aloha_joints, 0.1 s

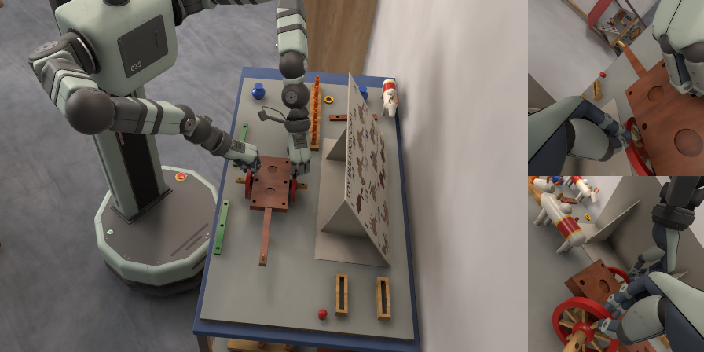R joints 112 20 52 115 21 29 -48, 481 19 114, 14 11 -98, 74 65 18, 6, tips 11 27 104, 19 46 105, 4 45 105, -9 36 47. L joints 112 27 50 92 27 -1 -59, 578 85 123, 0 0 -100, -78 62 0, 0, tips 12 -36 104, 18 -41 105, 3 -40 104, -10 -42 102. Torso joints 737. Base. Camera 1074 -615 1171, -41 47 -78, 75 67 2
[1.956, 0.466, 0.876, 1.611, 0.466, -0.011, -1.033, 0.00, 0.012, -0.036, 0.104, 0.018, -0.041, 0.105, 0.003, -0.040, 0.104, -0.010, -0.042, 0.102, 1.950, 0.344, 0.899, 2.011, 0.375, 0.505, -0.832, 0.07, 0.011, 0.027, 0.104, 0.019, 0.046, 0.105, 0.004, 0.045, 0.105, -0.009, 0.036, 0.047, 0.737, 0.000, 0.000, 0.000]

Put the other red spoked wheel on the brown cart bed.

[1.949, 0.466, 0.874, 1.609, 0.464, -0.010, -1.035, 0.00, 0.014, -0.046, 0.100, 0.017, -0.036, 0.103, 0.004, -0.039, 0.104, -0.010, -0.043, 0.102, 1.964, 0.320, 0.908, 1.983, 0.423, 0.448, -0.793, 0.00, 0.011, 0.035, 0.102, 0.019, 0.043, 0.104, 0.005, 0.039, 0.102, -0.009, 0.036, 0.047, 0.736, 0.000, 0.000, -0.001]
